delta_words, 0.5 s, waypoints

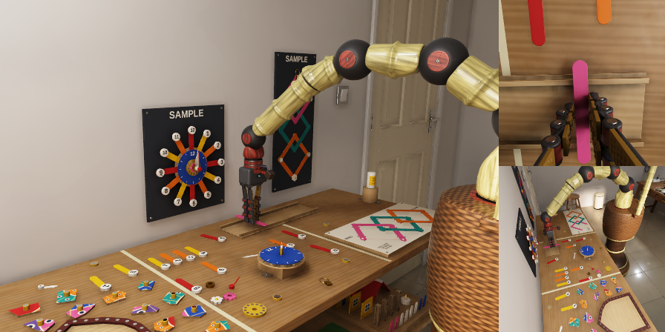R 16 483 1409, 0 100 1, -70 1 -71, 18. Base. Camera 527, 0 21 98, 100 -1 0

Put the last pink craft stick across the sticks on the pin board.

R right 186 up 15 near 52 ccw 20 close 3 B500500500
